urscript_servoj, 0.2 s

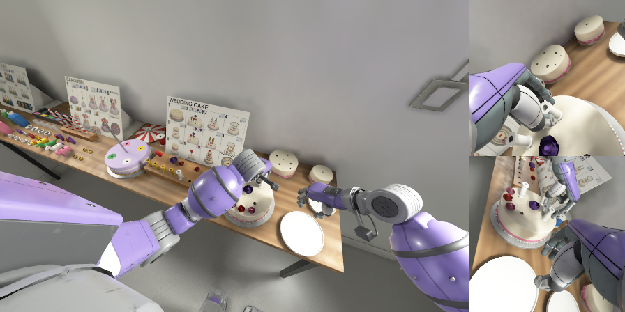R joints 28 44 -32 114 60 -66 -21, 385 -132 137, 0 0 -100, 50 86 0, 38, tips 15 21 124, 24 73 125, 6 73 125, -10 40 66. L joints 28 13 -34 106 5 -79 25, 452 44 113, -1 1 -100, -98 21 1, 15, tips 14 -29 124, 24 -60 126, 6 -59 126, -10 -43 56. Torso joints 521. Base. Head 20 48. Camera 99 27 636, 63 23 -74, 34 -94 0
servoj([0.4971, 0.7624, -0.5509, 1.9949, 1.0431, -1.1591, -0.3703]) # right
rq_move(155) # right
set_thumb([0.015, 0.021, 0.124]) # right
set_index([0.024, 0.073, 0.125]) # right
set_middle([0.006, 0.073, 0.125]) # right
set_ring([-0.010, 0.040, 0.066]) # right
servoj([0.4946, 0.2201, -0.5881, 1.8488, 0.0884, -1.3785, 0.4337]) # left
rq_move(214) # left
set_thumb([0.014, -0.029, 0.124]) # left
set_index([0.024, -0.060, 0.126]) # left
set_middle([0.006, -0.059, 0.126]) # left
set_ring([-0.010, -0.043, 0.056]) # left
set_torso([0.521])
set_base([0.000, 0.000, 0.0000])
set_head([0.3507, 0.8393])

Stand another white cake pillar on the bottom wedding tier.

servoj([0.4981, 0.7624, -0.5505, 1.9954, 1.0432, -1.1597, -0.3700]) # right
rq_move(154) # right
servoj([0.4944, 0.2201, -0.5885, 1.8463, 0.0884, -1.3771, 0.4334]) # left
rq_move(205) # left
set_thumb([0.014, -0.027, 0.124]) # left
set_index([0.024, -0.062, 0.126]) # left
set_middle([0.006, -0.062, 0.126]) # left
set_ring([-0.010, -0.042, 0.056]) # left
